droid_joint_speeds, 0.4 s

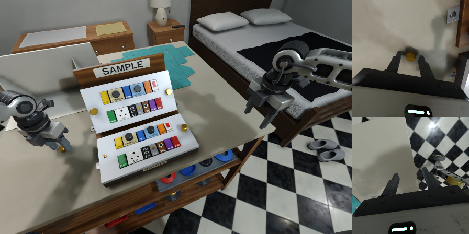R joints 75 66 -83 105 -98 85 114, 420 -320 118, 0 0 -100, -96 -26 0, 62. L joints 75 58 -99 85 84 -68 14, 460 351 21, 0 0 -100, -26 -97 0, 45. Torso joints 434. Base. Head -8 48. Camera 118 -11 505, 66 -9 -75, -14 -99 0

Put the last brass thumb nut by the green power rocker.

[0.00, 0.00, 0.00, 0.00, 0.00, 0.00, 0.00, 0.44, -0.01, -0.01, 0.00, -0.01, 0.00, 0.01, -0.01, 0.59, 0.000, 0.000, 0.000, 0.000, 0.00, 0.00]
